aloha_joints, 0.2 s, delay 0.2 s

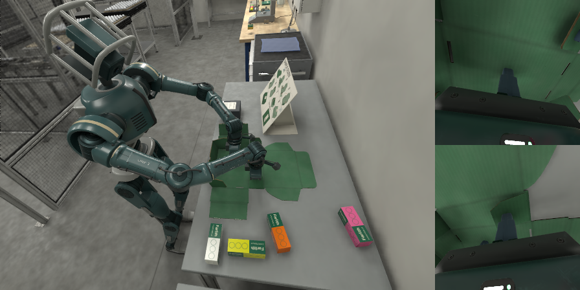R joints 68 13 -71 50 73 -81 34, 592 -95 913, 0 17 -99, -1 -99 -17, 0. L joints 67 15 -83 74 74 -76 57, 498 8 895, 0 -17 -98, -2 -98 17, 0. Torso joints 478. Base. Camera 571 -685 1701, -16 70 -69, 99 11 -11
[1.168, 0.262, -1.456, 1.299, 1.289, -1.324, 0.998, 0.00, 1.186, 0.231, -1.234, 0.871, 1.277, -1.420, 0.589, 0.00, 0.478, 0.000, 0.000, 0.000]

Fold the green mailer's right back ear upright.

[1.154, 0.254, -1.463, 1.277, 1.285, -1.309, 0.986, 0.00, 1.237, 0.342, -1.233, 1.006, 1.309, -1.510, 0.618, 0.00, 0.476, 0.000, 0.000, 0.000]
